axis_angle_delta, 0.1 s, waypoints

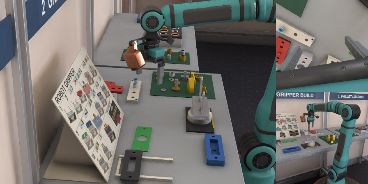R 529 -25 124, 0 1 -100, -57 82 1, 108. Camera 729 1506 798, -9 -90 -43, -100 9 3

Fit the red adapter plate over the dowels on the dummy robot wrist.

position: 5.6 -5.3 -1.0; rotation: -0.04 -0.01 -1.00 12.8
